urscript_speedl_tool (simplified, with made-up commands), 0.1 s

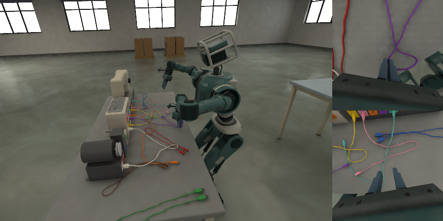R -40 500 1482, -36 93 -11, -28 0 96, 29. L 73 633 1024, -4 100 4, 69 0 73, 4. Base. Camera 672, -1 45 90, 100 3 0

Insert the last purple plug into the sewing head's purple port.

right: speedl(in_tool([0.000, 0.000, 0.000, 0.00, 0.00, 0.00]), a=5)
right: rq_move(187)
left: speedl(in_tool([-0.035, 0.002, 0.062, 0.00, 0.00, 0.00]), a=5)
left: rq_move(243)
set_base([0.000, 0.000, 0.00])
